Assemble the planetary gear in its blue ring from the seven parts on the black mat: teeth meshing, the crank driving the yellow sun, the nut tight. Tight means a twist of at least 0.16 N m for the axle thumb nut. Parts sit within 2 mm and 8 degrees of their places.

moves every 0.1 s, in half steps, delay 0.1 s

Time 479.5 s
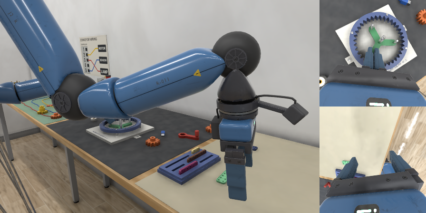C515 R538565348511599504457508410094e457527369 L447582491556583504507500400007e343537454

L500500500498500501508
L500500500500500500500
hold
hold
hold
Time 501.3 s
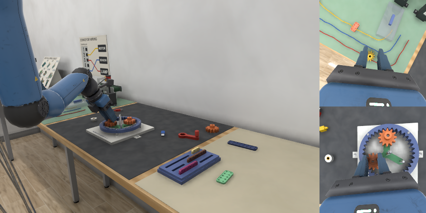C515 R446579493533585541579499439030e418537390 L335559571524584549590500457030e330535467

R515434499500502500500
R546446492502512499500
R579468484502522499500
R598486482502526499500
R603496480501526497500
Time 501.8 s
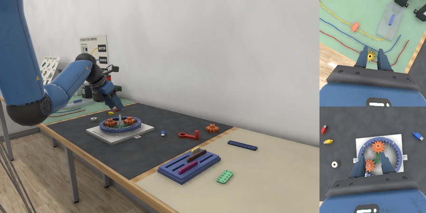C515 R456566491536584539574500432044e419537392 L335559571524584549590500457030e330535467

R603502480501526497500
R603502480503524497500
R601504480503524497500
R601506478501524497500
R603506478501522497500
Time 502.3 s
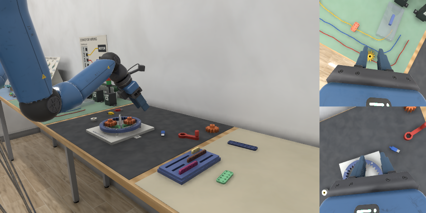C515 R485566486546583531556501417044e424536397 L335559571524584549590500457030e330535467

R603504480501520497500
R601504480501520496500
R601504480501520496500
R601506478501520497500
R601506480501518497500
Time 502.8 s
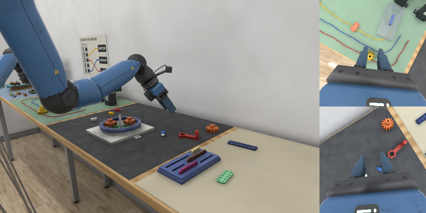C515 R513568481553582522538500408044e434532405 L335559571524584549590500457030e330535467

R601504480499518496500
R598506482499516496500
R586514486501512497500
R573520491501510497500
R548522498
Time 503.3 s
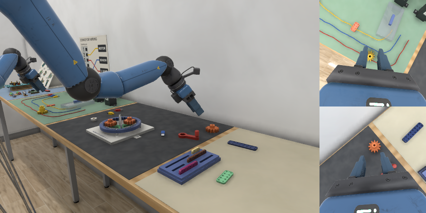C515 R540570476557581514524500403044e449526412 L335559571524584549590500457030e330535467

R524520502
R508512504
R501504502
hold
hold
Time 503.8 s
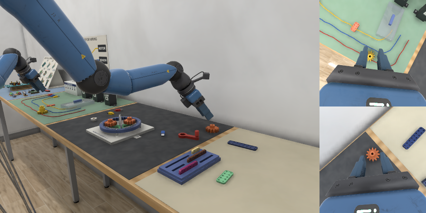C515 R547574476558580513521500402044e454522415 L335559571524584549590500457030e330535467

hold
R505508502500498500500
R512518504500496500500
R519526506501494502500
R522532509501492502500
R522530507500494500500
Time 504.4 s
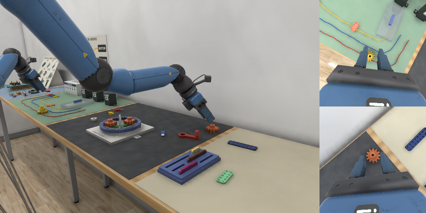C515 R549578477558581514524500403044e456521416 L335559571524584549590500457030e330535467

R518524504500498500484
R514518503
R510516503
R507508502
hold
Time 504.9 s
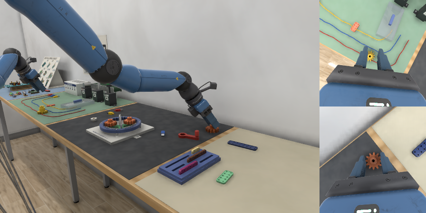C515 R554585478557581516526500404044e462515420 L335559571524584549590500457030e330535467

R500498500
R498498501500500500472
hold
R500500500
hold
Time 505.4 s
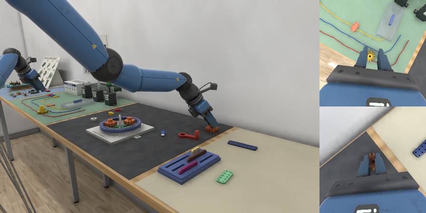C515 R554585478557581516526500404019e462515420 L335559571524584549590500457030e330535467

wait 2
R500486500
R500470500
R497446499
R489430498500498500500
R461434499500494500500
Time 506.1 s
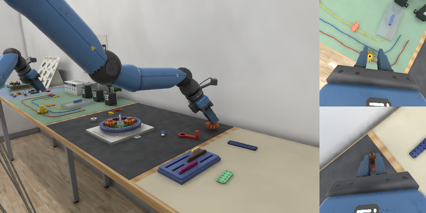C515 R554579478557581516526500404019e461517418 L335559571524584549590500457030e330535467

R432448499500490500500
R411466500500486500500
R400482500500484500500
R396492501500482500500
R396494501500482500500
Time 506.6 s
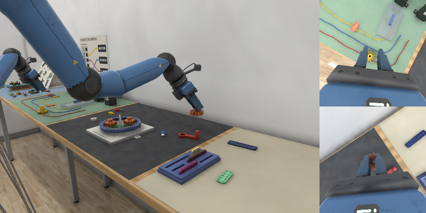C515 R536566478555580522536500407019e446528410 L335559571524584549590500457030e330535467

R396494499498482501500
R396494499498480501500
R396492501500478500500
R396492501500478500500
R394494500500478500500
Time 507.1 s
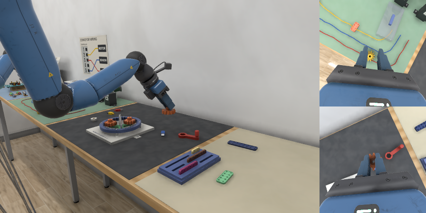C515 R507564478551580531553500415019e429535398 L335559571524584549590500457030e330535467

R394494500501476502500
R394496500501474502500
R394498502500474500500
R394500502500472500500
R398506501501472502500
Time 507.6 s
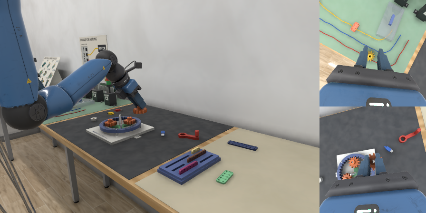C515 R478562478543580542570500429019e418537385 L335559571524584549590500457030e330535467

R423530500501480502500
R454552502500488500500
R479550501
R494536500
R498518501501498502500
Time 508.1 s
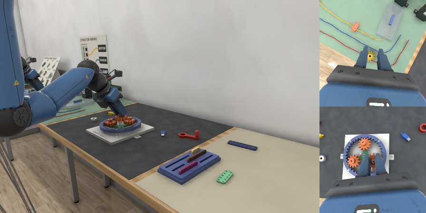C515 R461570477536580548581500441019e414537375 L335559571524584549590500457030e330535467

hold
hold
hold
hold
R500502500
R501506502498500501500
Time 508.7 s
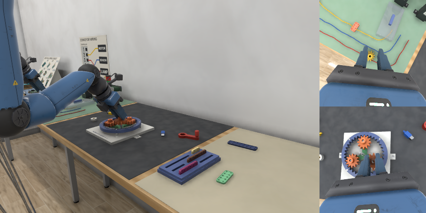C515 R460572478534580548581500442019e414537374 L335559571524584549590500457030e330535467

R501508502
R501508502
R500508500
R499510498
R499510498
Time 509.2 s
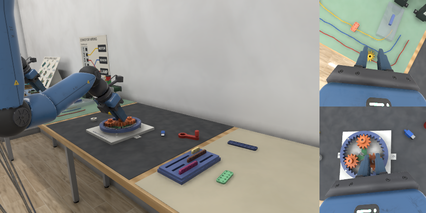C515 R461574478534581548581500441019e414537375 L335559571524584549590500457030e330535467

R500508500
R500508500
R500510500499502498500
R499510498
R500510500
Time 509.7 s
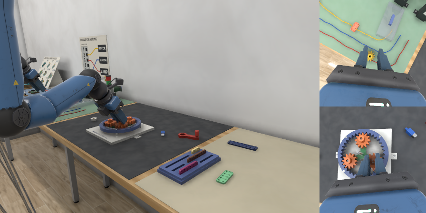C515 R461577478535581547581500441019e414537375 L335559571524584549590500457030e330535467

R502508499
R502506499
R499506498
hold
hold
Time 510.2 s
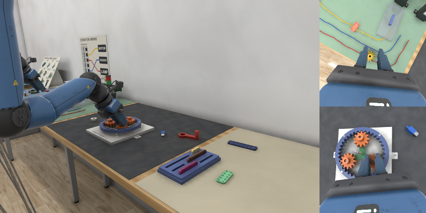C515 R461580478535581547581499441019e414537374 L335559571524584549590500457030e330535467

hold
R500500500500500500512
hold
hold
hold
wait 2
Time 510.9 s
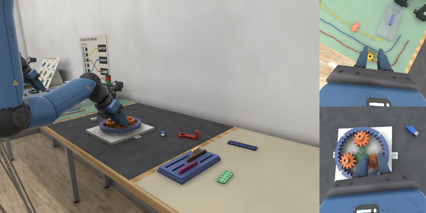C515 R461580478535581547581499441031e414537374 L335559571524584549590500457030e330535467

hold
hold
R500488500 L495506491500502500523
R502472499 L489514483500506500500
R504450499 L482526468502510499500
R512434498500504500500 L477536459502514499500
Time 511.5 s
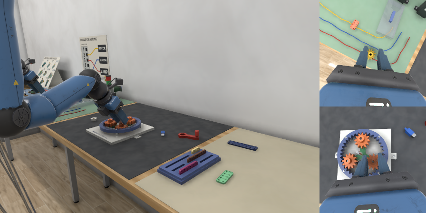C515 R461576478535581547581499441031e414537375 L333561569526584549589500454034e330536465

R543442489501516502500 L481546464502512499500
R575458479501526502500 L487550477502510499500
R593476475500532500500 L498540494500506500500
R599488475500534500500 L505526507
R601492474498534501500 L505512507
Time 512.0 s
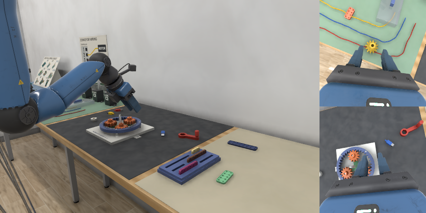C515 R478564473543581540567501426031e416537381 L330573562530583547584500446053e331537458

R601492472498532501500
R600492470500532500500
R600492470499532498500
R599490473499530498500
R599492473500528500500
